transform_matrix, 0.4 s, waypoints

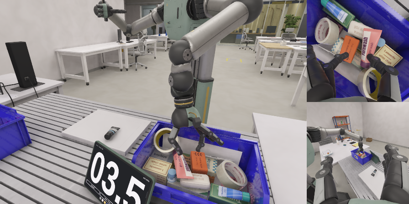R 502 -52 577, -16 99 -7, 99 16 -3, 126, tips 0 -75 145, 23 74 147, 0 74 147, -23 74 147. L 412 669 132, -4 28 -96, 97 -22 -11, 45, tips 0 32 145, 23 -102 129, 0 -31 147, -23 -97 134. Camera 698 1044 510, -35 -84 -41, -92 38 1
right matrix: 0.014 0.988 -0.157 0.502 0.074 0.155 0.985 -0.052 0.997 -0.025 -0.071 0.577; gripper: 0.126; thumb: 0.000 -0.075 0.145; index: 0.023 0.074 0.147; middle: 0.000 0.074 0.147; ring: -0.023 0.074 0.147
left matrix: 0.243 0.969 -0.044 0.412 0.933 -0.221 0.284 0.669 0.266 -0.110 -0.958 0.132; gripper: 0.045; thumb: 0.000 0.032 0.145; index: 0.023 -0.102 0.129; middle: 0.000 -0.031 0.147; ring: -0.023 -0.097 0.134

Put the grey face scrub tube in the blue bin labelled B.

right matrix: 0.013 0.988 -0.157 0.502 0.073 0.155 0.985 -0.052 0.997 -0.024 -0.070 0.577
left matrix: 0.272 0.962 -0.022 0.433 0.924 -0.254 0.286 0.632 0.269 -0.098 -0.958 0.177; thumb: 0.000 0.033 0.145; ring: -0.023 -0.100 0.131
